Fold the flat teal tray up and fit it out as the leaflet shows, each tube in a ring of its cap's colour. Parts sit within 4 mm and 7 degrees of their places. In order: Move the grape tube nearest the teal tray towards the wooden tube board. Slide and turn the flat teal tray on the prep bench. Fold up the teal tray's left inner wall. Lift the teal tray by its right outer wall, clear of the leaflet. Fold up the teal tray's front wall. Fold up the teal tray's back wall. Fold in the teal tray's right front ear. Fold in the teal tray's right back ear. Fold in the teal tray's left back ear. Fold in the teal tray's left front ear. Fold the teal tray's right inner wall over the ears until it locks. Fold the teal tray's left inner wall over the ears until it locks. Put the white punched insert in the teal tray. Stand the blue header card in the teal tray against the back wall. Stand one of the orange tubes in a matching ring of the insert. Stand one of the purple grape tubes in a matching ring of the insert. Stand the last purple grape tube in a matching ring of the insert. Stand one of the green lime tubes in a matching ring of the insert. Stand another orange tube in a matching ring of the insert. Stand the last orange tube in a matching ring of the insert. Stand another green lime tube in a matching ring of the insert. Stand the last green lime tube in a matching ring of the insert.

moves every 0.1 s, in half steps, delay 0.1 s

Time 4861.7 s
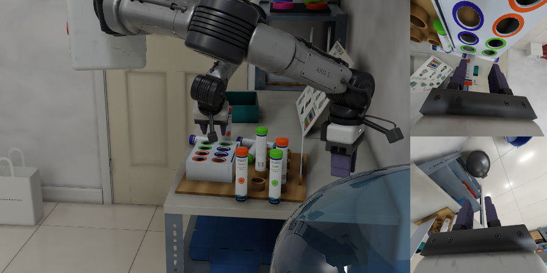C520 R571619519500600500452500412025e507539481 L506638645511581558402500518045e531567686

hold
hold
L499512502
L500526504
L500534504
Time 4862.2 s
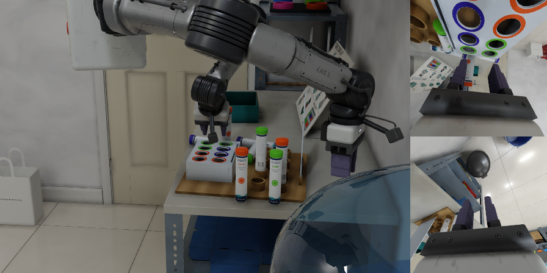C520 R571619519500600500452500412025e507539481 L506641645511581558402500518045e530568686

L501534506
L502534504499500502500
L500534504
L500530504
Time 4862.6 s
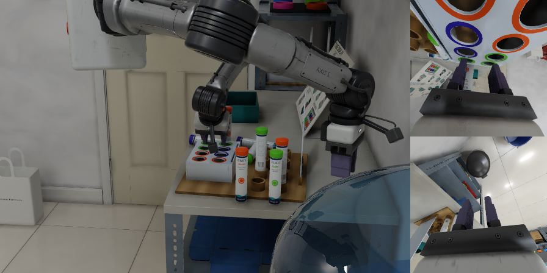C520 R571619519500600500452500412025e507539481 L507649646510581558402500518045e529573686

L501526503
L501516503
hold
hold
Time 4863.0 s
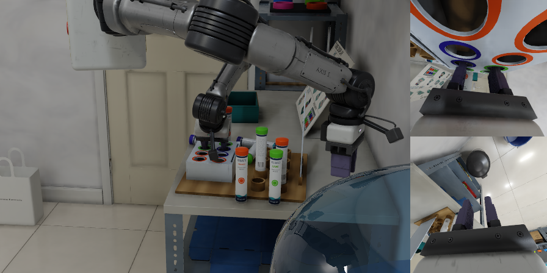C520 R571619519500600500452500412025e507539481 L507652647510581558402499518045e528575686

L500498500500500500496
hold
L501500498
hold
L500500500500500500496
hold
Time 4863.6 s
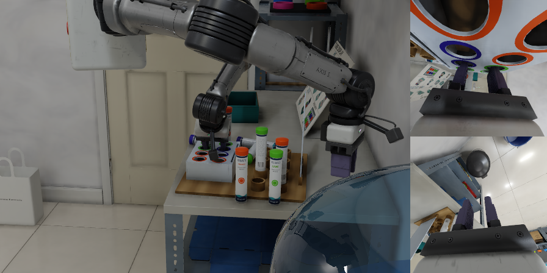C520 R571619519500600500452500412025e507539481 L507652646510581558402499518037e528575686

L500500500500500500496
L500500500
L500500500500500500496
hold
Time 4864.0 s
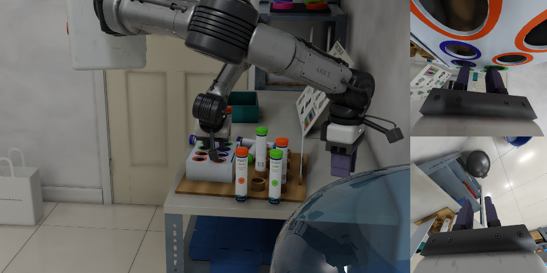C520 R571619519500600500452500412025e507539481 L507652646510581558402499518029e528575686

L500500500500500500496
hold
L500500500500500500496
hold
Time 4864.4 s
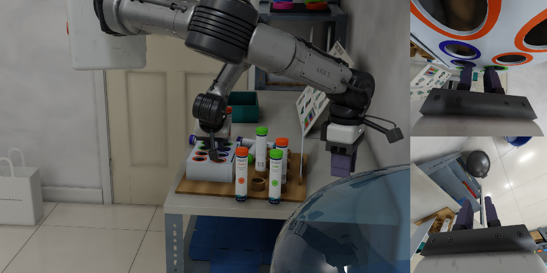C520 R571619519500600500452500412025e507539481 L507652647510581558402499518024e528575686

L500500500500500500496
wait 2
L500478500
L500456500
L502440501
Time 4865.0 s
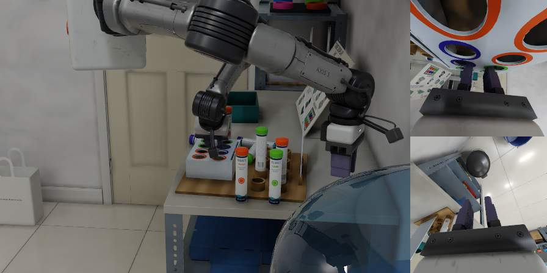C520 R571619519500600500452500412025e507539481 L507647646510581558402500518024e529572687

L500430500500498500500e514454508
L500412500e516438508
L502398501500498500500e522410499
L503394511500496500500e521386497
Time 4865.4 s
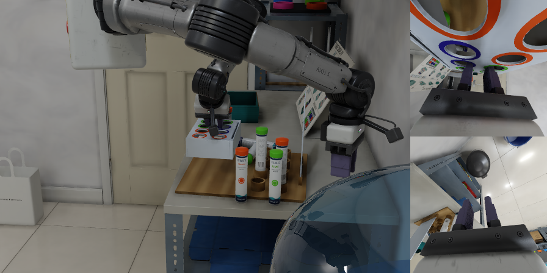C520 R571619519500600500452500412025e507538481 L507629647510581557401500517024e533558688

L504398524e513382510
L508418552502496501500e499404547
R500500500 L514444579502496501500
L518472600502496501500
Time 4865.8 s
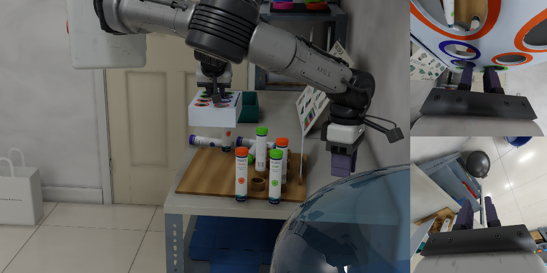C520 R571620519500600500452500412025e507539481 L509611657508581558401500514024e533537698

L519490606
L520500609500498500500
L520500609500496500500e438486615
L520500609e429486614
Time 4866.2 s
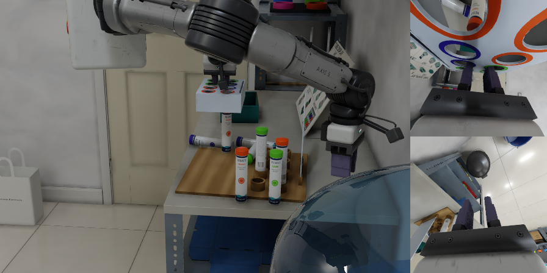C520 R571619519500600500452500412025e507539481 L513610680507581558401499512024e522532723

L518500608501498498500
L519500606501498498500
L519500606e405504596
L521500607500498500500e391526597
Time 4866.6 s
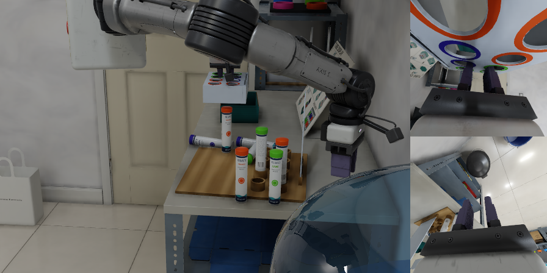C520 R571619519501600500452500412025e507539481 L518610704506581558401500511024e504530745

L520500609e386532585
L520500609501498498500e388530571
L518502608501496498500e399528553
L521508607e408530542
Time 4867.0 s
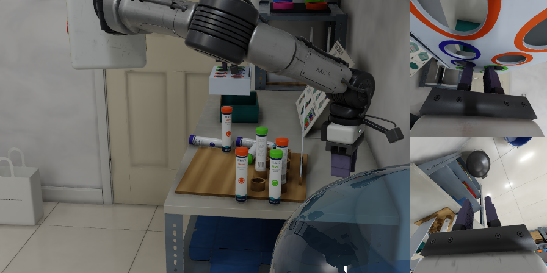C520 R571619519500600500452500412025e507538481 L522610727505581558400500508024e480536762

L522514605500498500500e425524529
Re501500498 L518528603502498501500e441524520
L519540599501498498500e458524511
L519552594501498498500
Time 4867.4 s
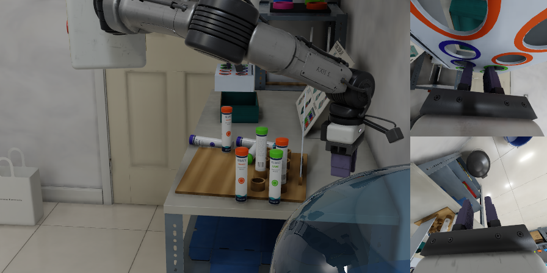C520 R571619519500600500452500412025e507539481 L526616750503581558400499507024e466541766

L520556590501498498500
L518560584500498500500
L515556578500498500500
L514544561
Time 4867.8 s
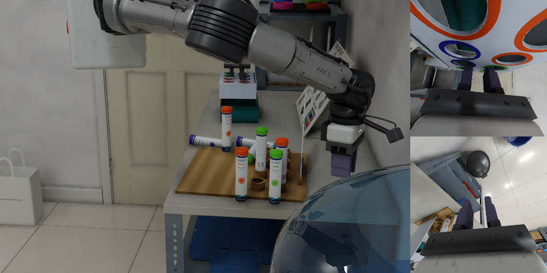C520 R571619519500600500452500412025e507539481 L529628768502581559400499505024e466545766

L511532540
L507518519
hold
hold
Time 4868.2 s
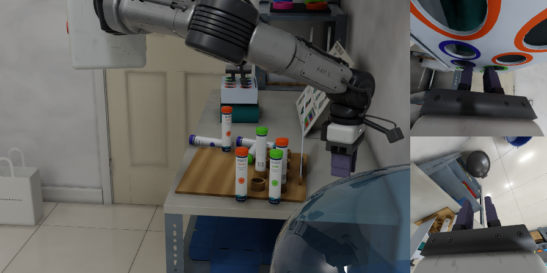C520 R571619519500600500452500412025e507539481 L530633774502581559400499505024e467546766

hold
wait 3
L503504518500498500500
L504510535501498498500
L502514546e497510501
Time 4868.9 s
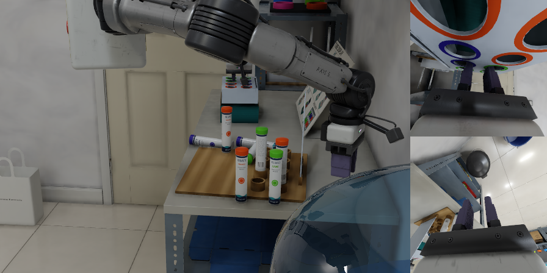C520 R571619519500600500452500412025e507539481 L531634778502581559400500504024e467547766

L500516545e500514500
L501518533502498501500e504512498
L501518517
L501520506501500498500
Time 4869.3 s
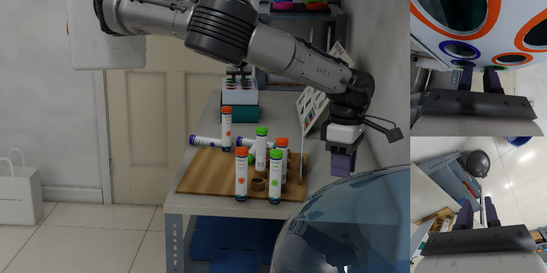C520 R571619519501600500452500412025e507539481 L531638785501580560400500503024e468549766

L502524501
L500530500
L501534498
L500536500
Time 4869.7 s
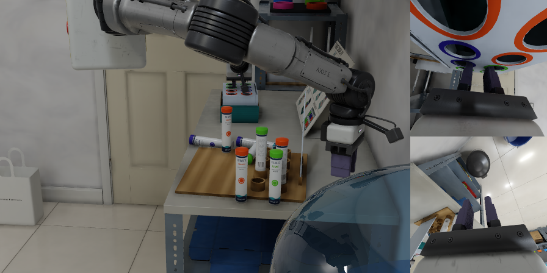C520 R571619519500600500452500412025e507539481 L531644785502580560400500503024e470552764

L500536500
L500534500
L500532500
L500526500
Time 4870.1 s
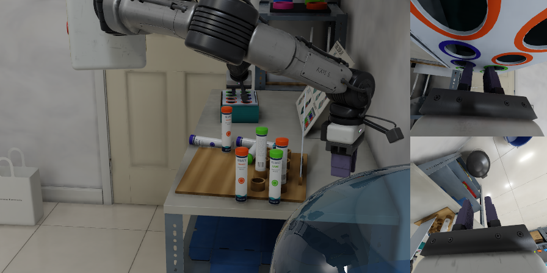C520 R571619519500600500452500412025e507539481 L532652785502580560400500503024e474556763

L500520500
hold
hold
hold
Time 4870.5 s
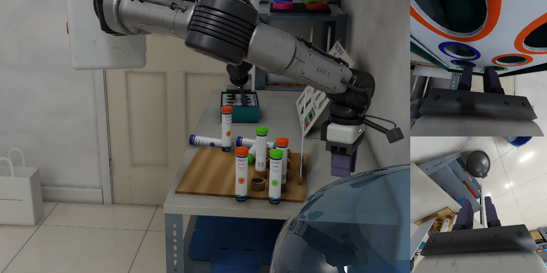C520 R571620519500600500452500412025e507539481 L531654785502580560400500503024e475557762

hold
hold
L501504498500500500522
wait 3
L500502500
hold
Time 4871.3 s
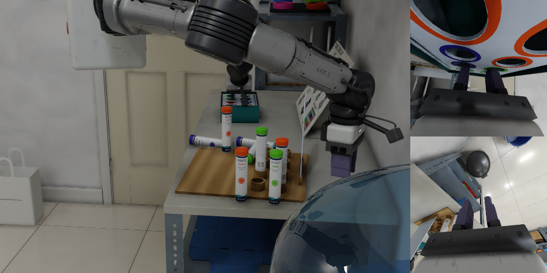C520 R571619519500600500452500412025e507539481 L532654785502580560400500503041e475557762

hold
hold
L500490500
L500470500
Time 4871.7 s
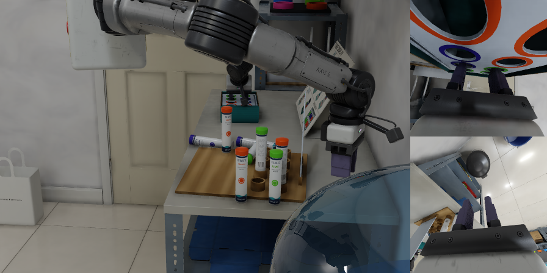C520 R571619519500600500452500412025e507539481 L531653785502580560400500503046e475557762

L503458492
L506456475497502501500
L512460451494502501500e497476505
L518466426490502501500e507480500
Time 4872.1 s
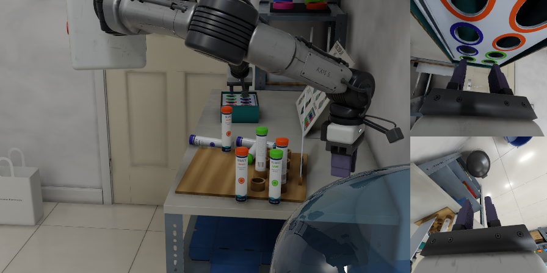C520 R571620519500600500452500412025e507539481 L533644780502581558400500504046e472552764

L523468410490502501500e514484497
L522470400487502502500
L524472397487502502500
L525470395487502502500
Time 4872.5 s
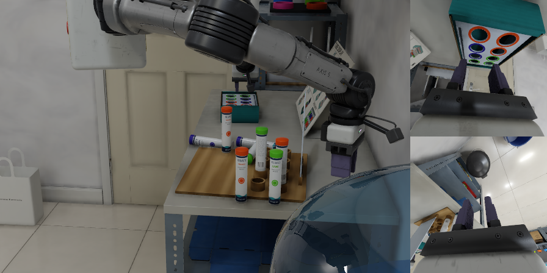C520 R571619519500600500452500412025e507539481 L537637759503586551400500506046e476550763

L525470395487502502500
L525470398487502502500
L525470398489502503500e546492479
L525470395489502503500e551492475
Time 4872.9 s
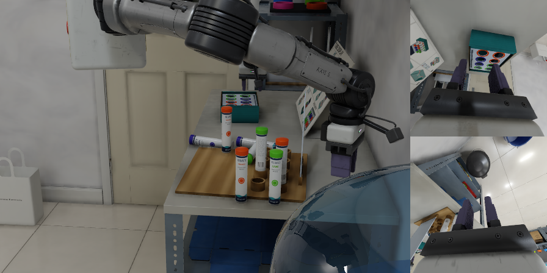C520 R571619519500600500452500412025e507539481 L542631736502590543400499508046e484549759

L525470395487502502500e549492474
L524470397487502502500e552494469
L524470397488502500500e551496468
L524470397488504500500e555494461
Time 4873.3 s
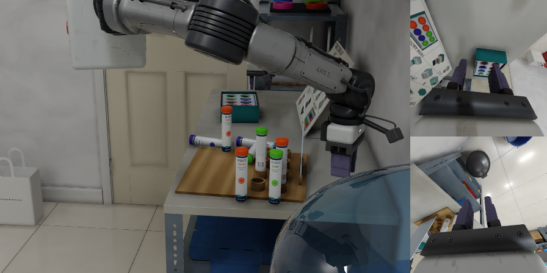C520 R571619519500600500452500412025e507539481 L548624714503594535400499509046e496548752

L524470397487504502500
L525468398487502502500
L524470397487502502500
L524470397487502502500
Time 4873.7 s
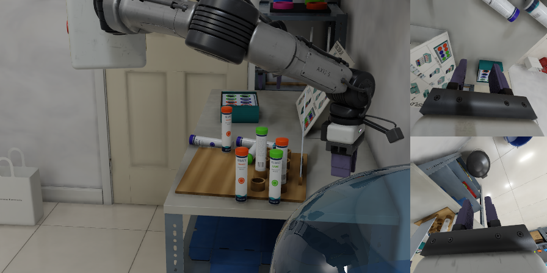C520 R571619519500600500452500412025e507538481 L553617691502597526401499512046e507547743

L524470397487502502500
L525468395487504502500e550494442
L525468395488504500500e551488437
Re502500501 L524468397488502500500
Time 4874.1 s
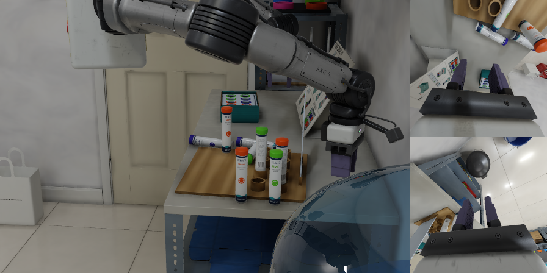C520 R571619519500600500452500412025e507539481 L558610668502598517401499514046e518546730

L523470399487502502500
L524468397487502502500
L524470397487502502500
L524468397488502500500
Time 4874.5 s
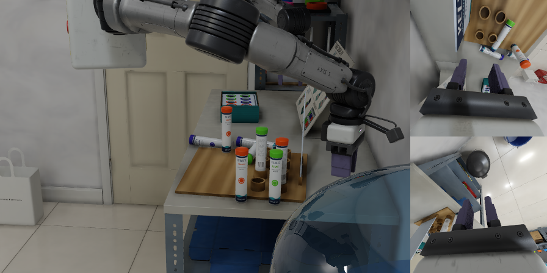C520 R571619519500600500452500412025e507538481 L563604646501600508401499515046e527545715

L523474402488504500500
L520482407487504502500
L515500430
L508520460496500500500
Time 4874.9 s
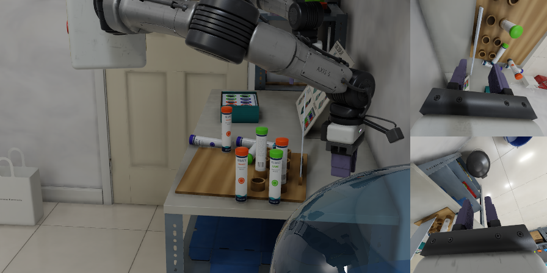C520 R571619519500600500452500412025e507538481 L567600627500600501402500518046e532546700

L504526486
L501514498
hold
L500500500
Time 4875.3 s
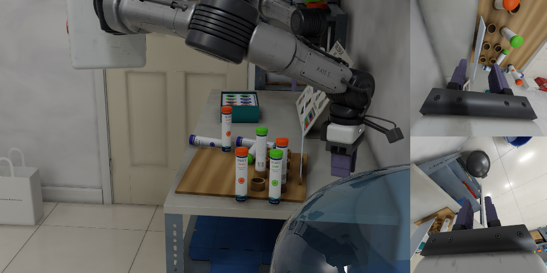C520 R571619519500600500452500412025e507538481 L567603625500600500402500517046e532548698

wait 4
L502514501500500500496
L502530501
L500540500500500500496e499514497
L502542501500500500496
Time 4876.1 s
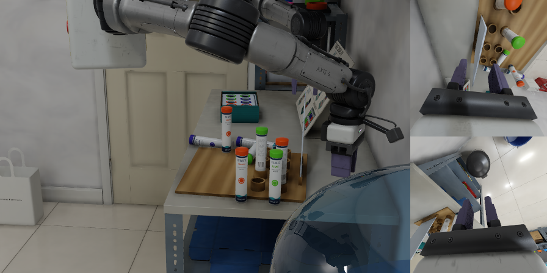C520 R571619519500600500452500412025e507539481 L567608625500600500402500517042e532551698

L502542501
L502542501500502500496
L502538501
L500530500
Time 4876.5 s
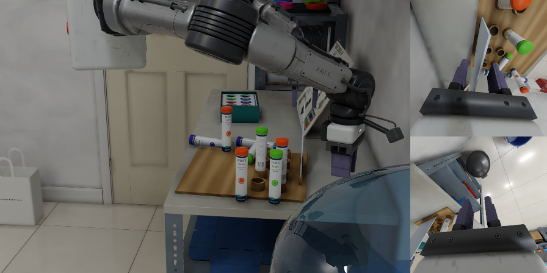C520 R571619519500600500452500412025e507539481 L568617625500600500402500518038e532555697

L501516498500500500496
hold
L500500500500500500496
hold
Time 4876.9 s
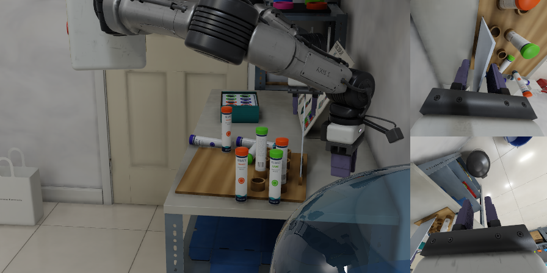C520 R571619519500600500452500412025e507539481 L568620625500600500402500518038e532557696

hold
L500500500500500500496
hold
hold
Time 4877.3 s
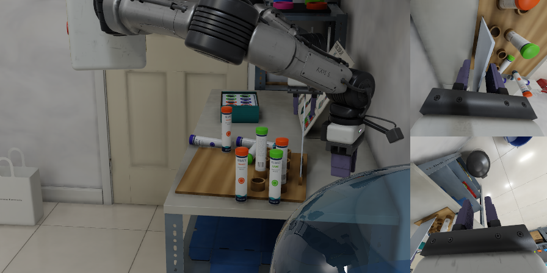C520 R571619519500600500452500412025e507539481 L568620625500600500402500518034e532557696

L500500500500500500496
L500500500500500500496
L500500500500500500496
L500500500500500500496
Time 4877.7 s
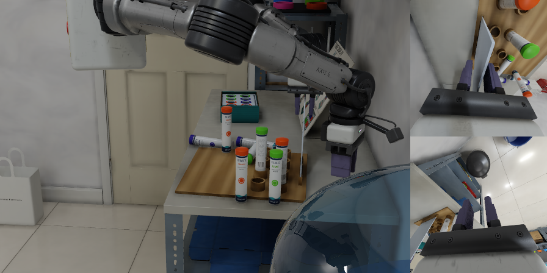C520 R571619519500600500452500412025e507539481 L568620625500600500402500518023e532557696

L500500500500500500496
L500500500500500500496
L500500500500500500496
L500500500500500500496
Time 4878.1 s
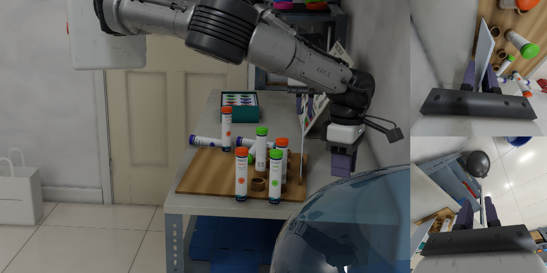C520 R571619519500600500452500412025e507539481 L568620625500600500402500518015e532557696

L500500500500500500495
hold
L500500500500500500497
hold
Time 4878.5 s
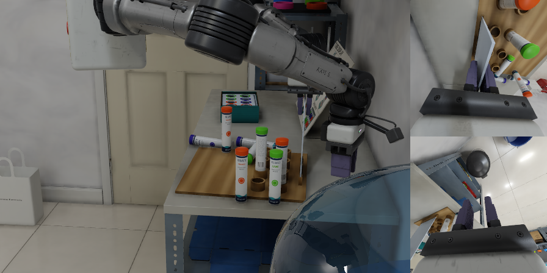C520 R571619519500600500452500412025e507539481 L568620625500600500402500518006e532557696

L500500500500500500497
hold
hold
hold
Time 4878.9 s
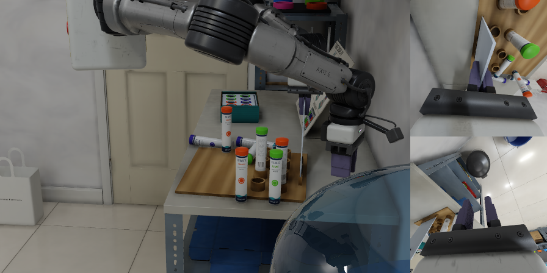C520 R571619519500600500452500412025e507539481 L568620625500600500402500518002e532557696

hold
L500482500500500500505
L500466500
L501458506
L498462515
L494474541502498501500
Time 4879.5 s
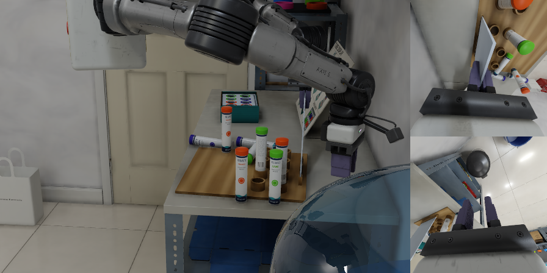C520 R571619519500600500452500412025e507539481 L568613626500600500402500518003e532553699

L491484567e485480559
L488490587502498501500
L486492599503496499500
L484494605
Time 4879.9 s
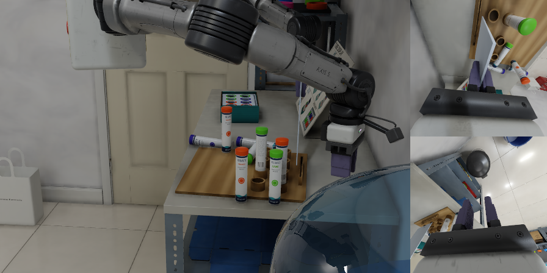C520 R571619519501600500452500412025e507539481 L566609641500600501401500517003e527550714

L484492605502498501500
L484492605502496501500e452484581
L485492604
L484492605502498501500
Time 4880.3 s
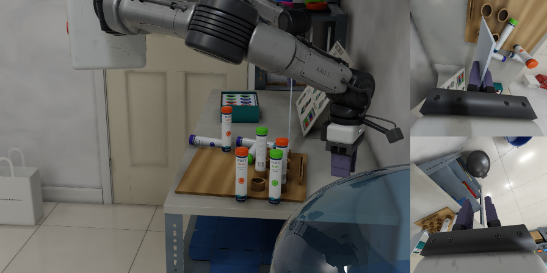C520 R571619519500600500452500412025e507538481 L562608664500600502401500514003e516547732

L484492605502496501500
L486492606503496499500
L487492605e441484557
L485492604503498499500
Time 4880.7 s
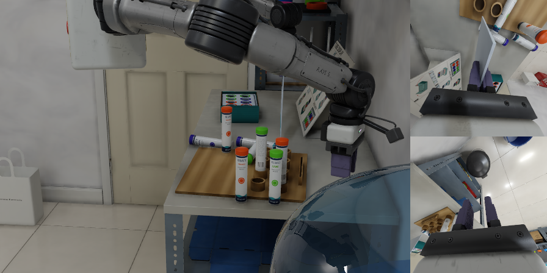C520 R571619519500600500452500412025e507539481 L559606687500600503401500512003e503545746

L484490605502496501500
L484492605502496501500
L484492605
L485492604503496499500
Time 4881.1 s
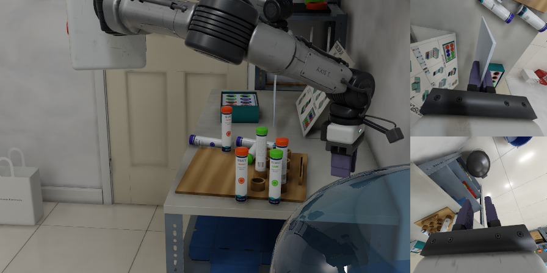C520 R571619519500600500452500412025e507539481 L556604710500600504400500510003e490543756

L484492605e443488531
L484492605
L486492606503496499500
L485494604
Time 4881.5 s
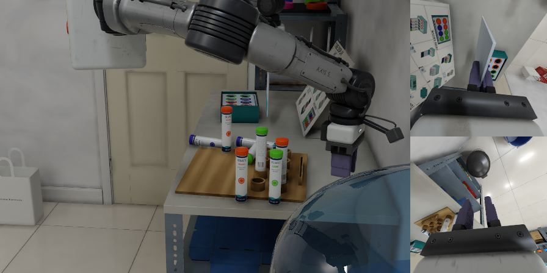C520 R571619519500600500452500412025e507539481 L553602733500600505400500508003e478542763

L485492604
L484492605500496500500
L484492605503496499500
L486494599503496499500e476492509
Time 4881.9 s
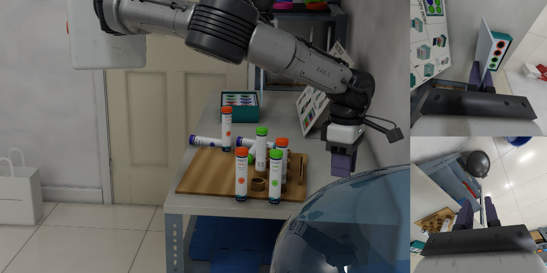C520 R571619519500600500452500412025e507539481 L550601756500600506400500505003e469542766

L487496589
L491506567503498499500
L495516542
L498512518
